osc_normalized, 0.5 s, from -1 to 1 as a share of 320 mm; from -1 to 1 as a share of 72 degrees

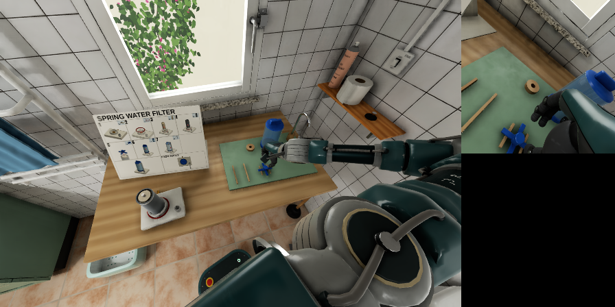R 360 -385 89, 0 0 -100, 97 -26 0, 34, tips 15 22 124, 24 71 125, 6 71 125, -10 40 66, -22 39 59. Base. Head -31 53. Camera 114 -44 658, 52 -31 -80, -51 -86 0

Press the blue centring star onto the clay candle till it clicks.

[0.001, 0.005, -0.141, 0.000, 0.000, 0.000, 0.50, 0.000, 0.014, -0.001, 0.000, -0.013, 0.000, 0.000, -0.016, 0.000, 0.000, 0.000, 0.000, 0.000, 0.000, 0.000, 0.000, 0.000, 0.000, 0.000, 0.000]
